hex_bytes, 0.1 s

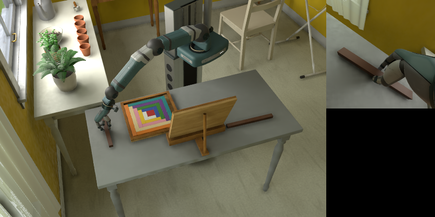R -420 1436 1240, 19 97 -15, -94 14 -31, 11, tips 15 28 124, 15 63 125, 7 44 74. Base. Camera 2216, -4 72 69, 100 5 0

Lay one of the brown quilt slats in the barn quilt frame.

800800800800800800FFF800800800800800800800800800800800800
